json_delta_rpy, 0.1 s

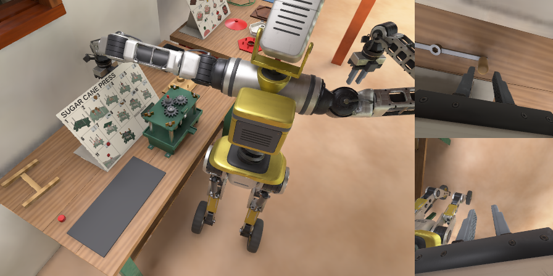R 331 -320 308, 0 0 -100, 43 -90 0, 30. L 167 725 96, 0 0 -100, 98 -18 0, 35. Base. Camera -652 20 975, 60 15 -79, 30 -95 5

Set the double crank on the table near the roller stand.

{"left": {"position": {"x": -0.8, "y": 1.5, "z": -7.0}, "rotation": {"roll": 0.0, "pitch": -0.1, "yaw": 0.5}}}
